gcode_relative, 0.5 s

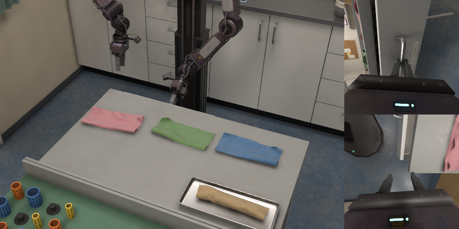R 383 -164 942, 18 1 -98, 97 17 17, 51. L 364 87 759, 87 0 -49, -49 0 -87, 10. Base. Camera 1916 819 2069, -71 -33 -62, -41 91 -1

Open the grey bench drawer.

T2 G91 G1 X-50.3 Y0.3 Z0.1 A0.0 B0.0 C0.0 S0.0
